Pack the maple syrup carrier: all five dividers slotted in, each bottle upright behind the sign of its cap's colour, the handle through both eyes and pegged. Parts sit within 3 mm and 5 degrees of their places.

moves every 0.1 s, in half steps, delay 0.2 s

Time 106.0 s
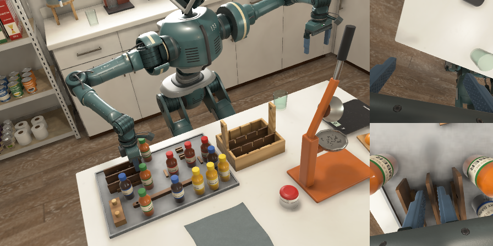C537 R421732485500600500536500407021e371658538 L623683594500600500414500449110e608645666

R500500500500500500479
hold
hold
hold
hold
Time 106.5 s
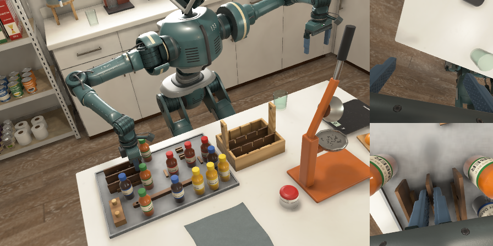C537 R421732485500600500536500407005e371658538 L623683594500600500414500449110e608645666

hold
R500496500
R500484500
R503466500
R511442506500496500500
R520424514500492500500
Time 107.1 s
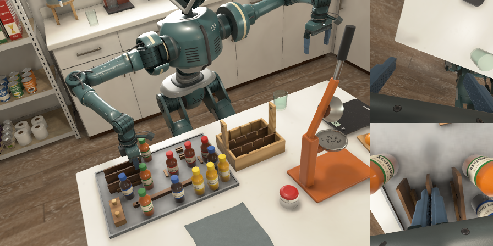C537 R421728485500600500537500407004e370658539 L623683594500600500414500449110e608645666

R541426528500482500500
R563436538500474500500
R578444540500470500500
R584448540501468499500
R590450541501466499500
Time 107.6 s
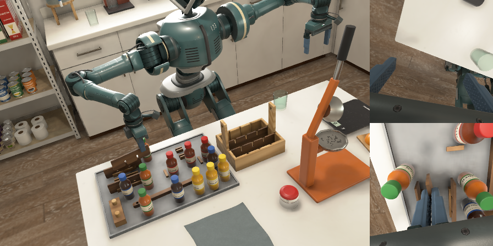C537 R436709494500600499555499417004e372656536 L623683594500600500414500449110e608645666

R590450538500466500500
R592450534500466500500e555458432
R590452532501466499500e565446434
R594454531501464499500
R596458533501464499500
